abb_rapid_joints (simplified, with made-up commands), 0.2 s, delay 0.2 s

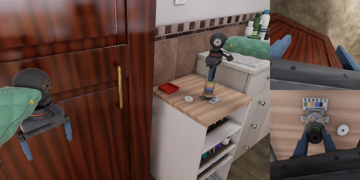R joints 121 72 -112 95 -80 97 -167, 730 -599 139, 0 1 -100, -14 99 1, 32. L joints 112 55 -97 104 -76 97 -131, 751 313 171, 0 0 -100, 0 100 0, 110. Torso joints 443. Base. Camera 244 397 596, 67 -57 -47, -65 -76 -1
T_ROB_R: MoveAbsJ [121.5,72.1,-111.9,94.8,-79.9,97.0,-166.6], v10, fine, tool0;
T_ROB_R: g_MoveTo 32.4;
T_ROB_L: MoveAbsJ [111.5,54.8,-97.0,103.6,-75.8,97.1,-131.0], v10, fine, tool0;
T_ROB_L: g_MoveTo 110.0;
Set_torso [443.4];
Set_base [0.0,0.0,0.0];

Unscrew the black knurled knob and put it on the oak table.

T_ROB_R: MoveAbsJ [121.5,72.1,-111.8,94.8,-79.9,97.1,-166.7], v10, fine, tool0;
T_ROB_R: g_MoveTo 47.4;
Set_base [0.0,-0.1,0.0];
